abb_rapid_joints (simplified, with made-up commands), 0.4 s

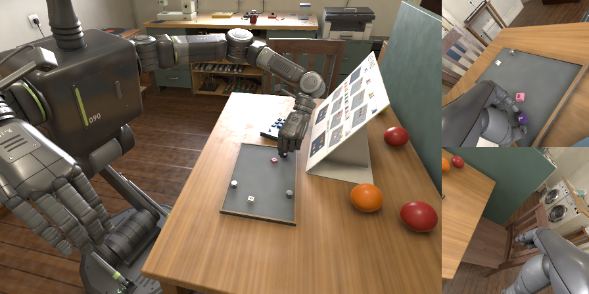R joints 103 73 -56 127 -96 98 -128, 410 -294 289, 0 0 -100, 100 0 0, 96, tips 15 -12 123, 21 106 124, 4 106 125, -13 107 122, -28 104 102. L joints 96 51 -102 68 132 -74 -91, 533 298 31, -1 0 -100, 13 99 0, 13, tips 15 -27 125, 15 -67 126, 6 -44 74, -10 -40 66, -22 -39 60. Torso joints 190. Camera 704 -387 560, -42 68 -60, 87 50 -4
T_ROB_R: MoveAbsJ [103.4,72.7,-56.1,127.3,-95.6,97.8,-128.5], v10, fine, tool0;
T_ROB_R: g_MoveTo 96.0;
T_ROB_R: Set_thumb [14.9,-12.0,123.1];
T_ROB_R: Set_index [21.1,105.6,124.2];
T_ROB_R: Set_middle [3.9,106.3,125.3];
T_ROB_R: Set_ring [-12.5,106.7,121.6];
T_ROB_R: Set_little [-28.1,104.4,102.2];
T_ROB_L: MoveAbsJ [95.9,51.0,-101.8,68.0,132.0,-73.9,-91.1], v10, fine, tool0;
T_ROB_L: g_MoveTo 13.2;
T_ROB_L: Set_thumb [15.1,-27.0,124.8];
T_ROB_L: Set_index [15.1,-66.8,125.8];
T_ROB_L: Set_middle [6.5,-43.6,73.8];
T_ROB_L: Set_ring [-9.8,-40.2,65.8];
T_ROB_L: Set_little [-21.5,-38.8,59.7];
Set_torso [189.9];

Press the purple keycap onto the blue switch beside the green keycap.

T_ROB_L: MoveAbsJ [95.1,50.9,-101.6,67.8,131.8,-73.4,-91.5], v20, fine, tool0;
T_ROB_L: g_MoveTo 0.0;
T_ROB_L: Set_thumb [15.2,-36.8,124.8];
T_ROB_L: Set_index [16.3,-55.8,125.9];
T_ROB_L: Set_middle [6.4,-43.7,74.0];
T_ROB_L: Set_little [-21.1,-39.3,59.4];
